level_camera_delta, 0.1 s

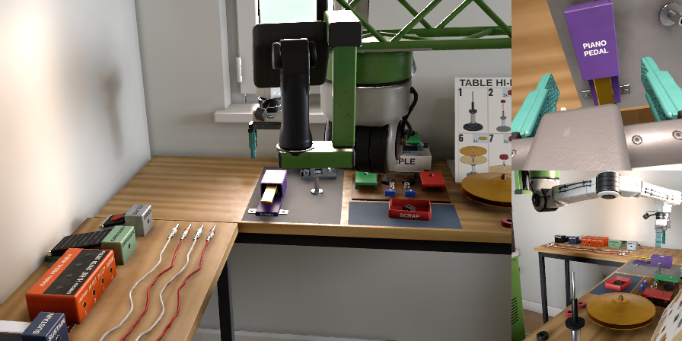R 26 513 1491, -1 100 0, 99 1 -16, 92. Base. Camera 633, -1 35 94, 100 4 0

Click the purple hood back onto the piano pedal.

R496480480500500500502 B500500500
